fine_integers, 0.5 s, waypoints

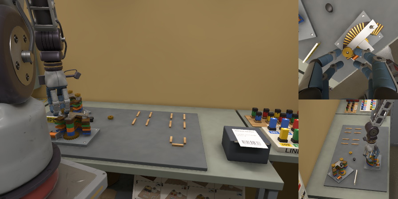R 605 275 116, -1 -1 -100, -51 -86 1, 31, tips 18 -24 146, 18 23 147, -18 21 146, -18 -21 146. Base. Camera 84 -312 388, 87 38 -31, 40 -92 1
60492,27471,11604,30240,-8233,-67,3138,1827,-2441,14646,1842,2297,14663,-1842,2081,14596,-1842,-2059,14579,0,0,0

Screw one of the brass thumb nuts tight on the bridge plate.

60655,25543,11598,29743,10017,-122,3073,1827,-2327,14649,1842,2289,14640,-1842,2287,14665,-1842,-2249,14637,2,8,0
